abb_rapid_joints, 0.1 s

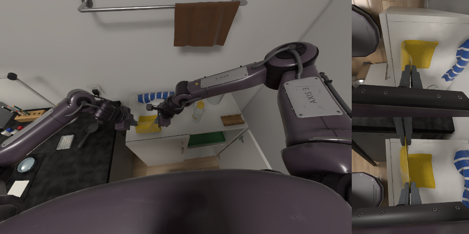R joints 95 22 -119 102 -33 -7 74, 467 60 476, 19 46 -87, 98 0 21, 3. L joints 44 57 -53 110 -72 -18 36, 466 179 476, 20 -31 -93, 98 -1 22, 3. Torso joints 791. Base. Camera 125 -6 1039, 54 -6 -84, -11 -99 0
T_ROB_R: MoveAbsJ [94.8,21.6,-119.2,102.4,-32.6,-6.9,74.4], vmax, fine, tool0;
T_ROB_R: g_MoveTo 2.6;
T_ROB_L: MoveAbsJ [44.2,56.8,-53.4,109.9,-71.9,-17.8,35.8], vmax, fine, tool0;
T_ROB_L: g_MoveTo 2.6;
Set_torso [791.2];
Set_base [0.0,0.0,0.0];

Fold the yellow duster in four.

T_ROB_R: MoveAbsJ [93.8,20.1,-118.7,96.4,-33.8,0.5,74.1], vmax, fine, tool0;
T_ROB_R: g_MoveTo 0.0;
T_ROB_L: MoveAbsJ [50.5,52.5,-58.3,101.9,-75.8,-14.1,36.4], vmax, fine, tool0;
T_ROB_L: g_MoveTo 0.9;
Set_torso [792.4];
Set_base [0.1,0.0,0.0];
